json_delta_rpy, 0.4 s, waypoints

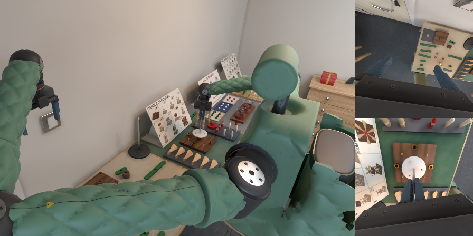R 569 -608 203, -1 0 -100, -96 -26 1, 7. L 742 362 574, 0 0 -100, 0 -100 0, 110. Base. Camera -8 764 1051, 42 -75 -50, -85 -52 6

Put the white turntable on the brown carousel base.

{"right": {"position": {"x": -0.2, "y": 0.4, "z": -14.7}, "grip": 0.00}, "left": {"position": {"x": -0.1, "y": 0.2, "z": 0.1}}}
